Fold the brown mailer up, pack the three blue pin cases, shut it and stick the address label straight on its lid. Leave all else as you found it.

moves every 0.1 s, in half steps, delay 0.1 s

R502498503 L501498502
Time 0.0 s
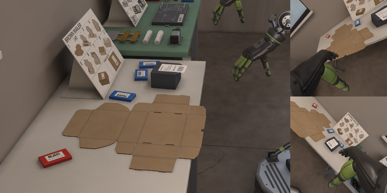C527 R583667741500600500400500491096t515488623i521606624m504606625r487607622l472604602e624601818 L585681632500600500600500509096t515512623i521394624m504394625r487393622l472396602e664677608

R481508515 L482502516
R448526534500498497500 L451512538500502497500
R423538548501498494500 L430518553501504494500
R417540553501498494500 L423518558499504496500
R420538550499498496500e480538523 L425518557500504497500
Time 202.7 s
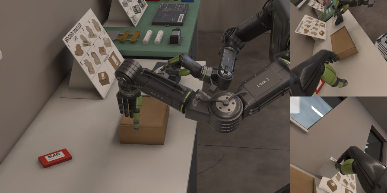C527 R509688664407533516468405506000t515544623i517554625m507545563r490543556l478542551e587683730 L484695584500599490507490401075t515499624i521408626m504408625r488408622l472408608e547659531

R457498407501496504500e448524418
R458498408501496504500e453518418
R464516419500494503500e466516425
R473540437e480518436 L503498500
R487550462500498503500
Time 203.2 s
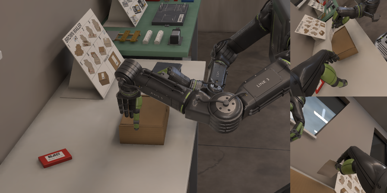C527 R497691640405530513471404504000t515544623i517554625m507545563r490543556l478542551e574690708 L484695584500599490507490401075t515499624i521408626m504408625r488408622l472408608e547659531

R503540485
R514528499501498502500
R518526501501498502500
R517526502500500503500
R516526500500500503500
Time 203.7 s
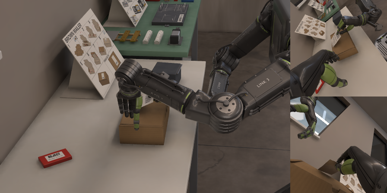C527 R499701636405528512473404503000t515544623i517554625m507545563r490543556l478542551e575694701 L484695584500599490507490401075t515499624i521408626m504408625r488408622l472408608e547659530

R513520500500500503500
R507508499
hold
hold
R502498503t503509497
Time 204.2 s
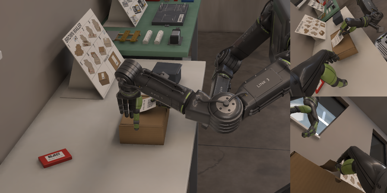C527 R500705635404526512474403504000t515544623i517554625m507545563r490543556l478542551e577696700 L484695584500599490508490401075t515499624i521408626m504408625r488408622l472408608e547659530

hold
hold
R502498506
hold
hold
hold
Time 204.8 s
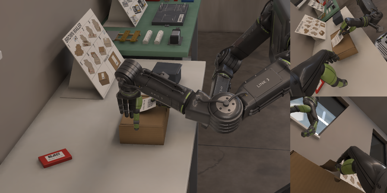C527 R501705636404526512474403504000t515543624i517553625m507545563r490543556l478542551e577696700 L484695584500599490507490401075t515499624i521408626m504408625r488408622l472408608e547659530

R502498499 L502502544
R500498497500502500500 L503508587
R500498500500504500500 L505510606
R500498500 L505510603
R499496496500502500500 L505510600
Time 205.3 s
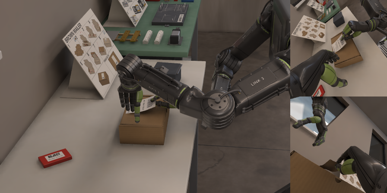C527 R500705636404526514474403504000t515543624i517553625m507545563r490543556l478542551e577696699 L485697601500599490507490401075t515499624i521408626m504408625r488408622l472408608e544661539

R499496496500504500500 L506516597
R500498497 L507528596500500500500
R500500497500502500500 L510540584
L508540552
L504534518e503510510
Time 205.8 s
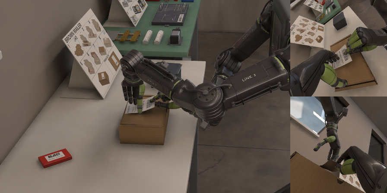C527 R500705635405526516474404505000t515543624i517553625m507545563r490543556l478542551e577696697 L487705626501599489507489401075t515499624i521408626m504408625r488408622l472408608e540664556

L503530500
L502528496
L503522498
hold
Li501500500
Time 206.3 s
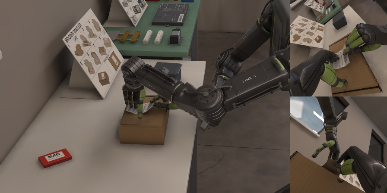C527 R500705635405527516474404504000t516541624i517552625m507545563r490543556l478542551e577697697 L487710627500600492507492401075t515499624i521408625m504408625r488408622l472408608e540666557

hold
R502494499t502509497i502491497
R502492499t500503499i500497499
R500490500t500499500i500501500
Rt500499500i499504500
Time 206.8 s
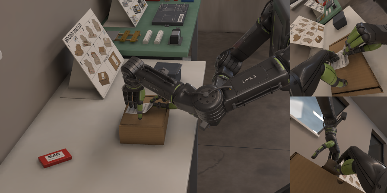C527 R499704635405527516474404505000t515537625i517552625m507545563r490543556l478542551e577697696 L486710627500600492507492401075t515499624i521409625m504408625r488408622l472408608e541667557

Rt500499499i499506500
R506496501t500496498i498509500m500499505r500498504l501498502
R508498501t500497498i499507500m500499504l500499502
R524498499t500499498m500499507r500498506l500498505e501500502
R542498495t500502498m500500504r500500504l500500504
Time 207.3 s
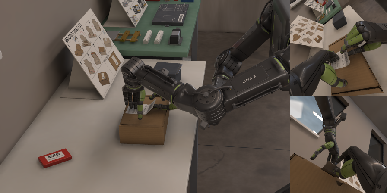C527 R500704635405526516474404505012t516526625i515562625m507544567r490541559l478540553e577696697 L486710627500600492507492401075t515499624i521408625m504408625r488408622l472408608e541667557

R553496493t499507498m499501504r500500504l501500502 Li499499501
R559496491t500510497m500500502l501500502
R559494491t499511497m500500502r500500502l500500502 Lm498497501
R557496491t500513497m500500502r500500502 L502506493i499501500m498496501
R538496493t500513497m500500502l500500501 L507486492
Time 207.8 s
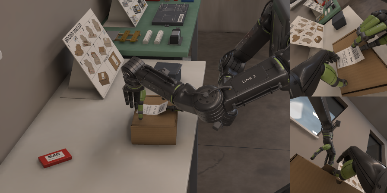C527 R512704633405526516475403504014t515524624i515563625m507544572r490541565l478540558e580699698 L487710627500600492507492401076t515499624i522407626m504409625r488408622l472408608e541667557

Rt500513497r500499501 L517464492
Rt500507499m500500501 L542464495m501501500
Rt500503500l501499501 L562486492
Rt500499501 L562508492
Rt500497501 L551520493
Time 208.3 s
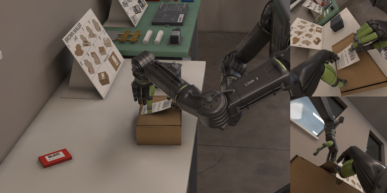C527 R516704632405526516474403505000t515538622i515563625m507544574r490540566l479539559e582700698 L497706625500599490507490401076t515499624i521408626m504408625r488408622l472408608e542667551

Rt500496502 L529522498
R501498502t500496502 L510520500
Rt500497501 L503520500i501500499
L503518500
L502516499
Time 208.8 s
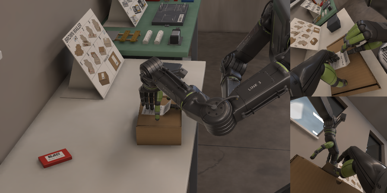C527 R515704633405526516474404505008t515531625i515563625m507544574r490540566l479539559e582700698 L501710625500600491507491401075t515499624i521409626m504409625r488408622l472408608e545672547

Li500499500
hold
Rt501503499 Li500498500m499498501
hold
Lm499497502
